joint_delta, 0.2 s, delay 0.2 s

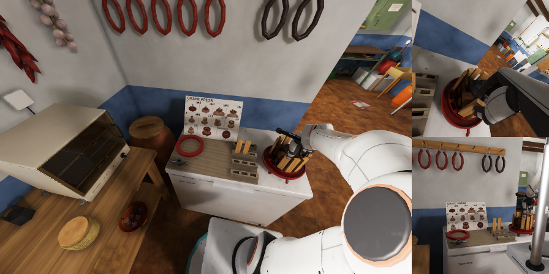R joints 20 -7 131 -23 21 19, 530 -171 1060, 3 -1 -100, 87 -49 3, 9, tips 21 50 176, 33 81 178, 8 80 177, -15 61 79, -32 60 72. Torso joints 569. Base. Head 12 46. Camera 20 172 1637, 68 14 -72, 20 -98 0

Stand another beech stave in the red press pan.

R500505503494491511491t501517494i499492497m499491496r500500500l501500500 E500500
